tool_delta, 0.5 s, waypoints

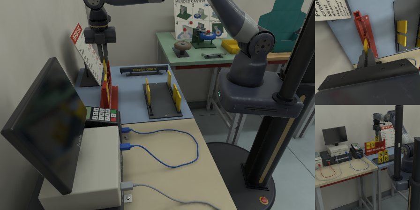R -207 339 781, 1 100 0, 99 -1 15, 5. Base. Camera 533, 1 58 81, 100 -1 0

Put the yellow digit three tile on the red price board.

R501499533500500500495
